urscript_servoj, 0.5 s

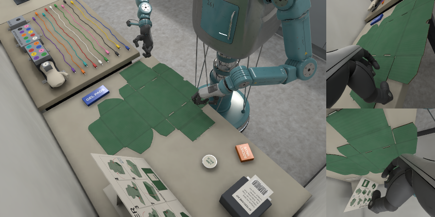R joints 67 72 -101 124 -45 -8 -36, 459 -175 954, 85 51 12, -20 53 -83, 22, tips 16 21 107, 17 73 108, 6 44 74. L joints 0 31 -12 122 41 -63 -15, 400 188 830, 9 -8 -99, -76 64 -12, 21, tips 16 -22 106, 17 -72 107, 6 -43 75. Torso joints 325. Base. Camera 907 596 1700, -34 -48 -81, -75 65 -8
servoj([1.1740, 1.2520, -1.7645, 2.1557, -0.7891, -0.1333, -0.6264]) # right
rq_move(196) # right
set_thumb([0.016, 0.021, 0.107]) # right
set_index([0.017, 0.073, 0.108]) # right
set_middle([0.006, 0.044, 0.074]) # right
servoj([0.0065, 0.5438, -0.2168, 2.1253, 0.7082, -1.0981, -0.2622]) # left
rq_move(198) # left
set_thumb([0.016, -0.022, 0.106]) # left
set_index([0.017, -0.072, 0.107]) # left
set_middle([0.006, -0.043, 0.075]) # left
set_torso([0.325])
set_base([0.000, 0.000, 0.0000])

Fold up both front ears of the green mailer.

servoj([1.1747, 1.2638, -1.7755, 2.1776, -0.2136, -0.1849, 0.0596]) # right
rq_move(195) # right
set_index([0.017, 0.073, 0.107]) # right
rq_move(196) # left
set_thumb([0.016, -0.021, 0.106]) # left
set_index([0.016, -0.073, 0.107]) # left
set_middle([0.006, -0.044, 0.075]) # left
set_base([0.000, 0.000, -0.0001])
